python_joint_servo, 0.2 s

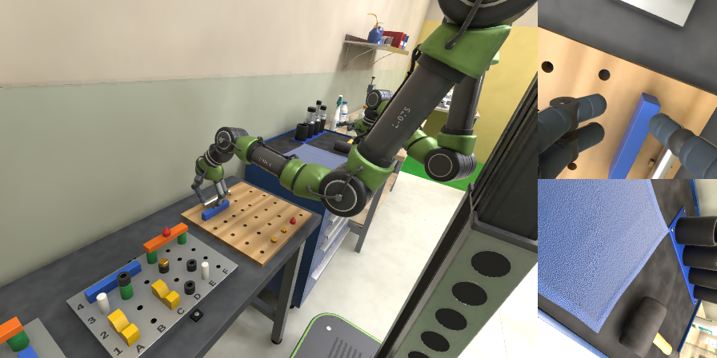R joints 30 -20 137 0 -108 0, 382 -395 1094, 65 -37 -67, 58 -34 74, 126, tips 0 -75 146, 12 74 147, -12 74 147. L joints -2 10 87 -14 -59 -159, 593 225 962, -1 1 -100, 96 28 0, 30, tips 0 24 145, 12 -23 147, -12 -24 147. Torso joints 802. Base. Camera 80 728 1439, 45 -76 -47, -82 -56 11
right.servo_j([0.532, -0.357, 2.382, 0.006, -1.884, -0.008])
right.gripper.move(0.126)
right.move_thumb(0.000, -0.075, 0.146)
right.move_index(0.012, 0.074, 0.147)
right.move_middle(-0.012, 0.074, 0.147)
left.servo_j([-0.039, 0.172, 1.522, -0.244, -1.038, -2.775])
left.gripper.move(0.030)
left.move_thumb(0.000, 0.024, 0.145)
left.move_index(0.012, -0.023, 0.147)
left.move_middle(-0.012, -0.024, 0.147)
torso.move(0.802)
base.move(0.000, 0.000, 0.000)

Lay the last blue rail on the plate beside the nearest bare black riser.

right.servo_j([0.533, -0.358, 2.383, 0.007, -1.884, -0.009])
left.servo_j([-0.135, 0.236, 1.366, -0.163, -0.914, -2.893])
left.move_index(0.012, -0.023, 0.146)
left.move_middle(-0.012, -0.023, 0.147)
